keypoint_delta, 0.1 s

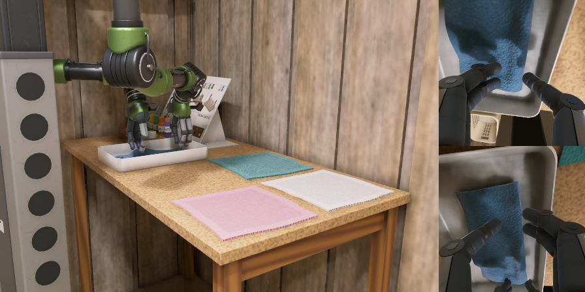R -132 301 1390, -2 100 4, 56 5 -83, 28, tips 0 -23 146, 12 22 147, -12 22 147. L -259 302 1305, -4 100 6, 56 7 -82, 28, tips 0 23 146, 12 -22 146, -12 -22 147. Base. Camera 1167, 0 22 97, 100 -1 0

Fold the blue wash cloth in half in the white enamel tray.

R502481501499501500505500492t500497500i500501500m500503500 L502481500504499492499501500t500501500i500498500m500499500 B500500500
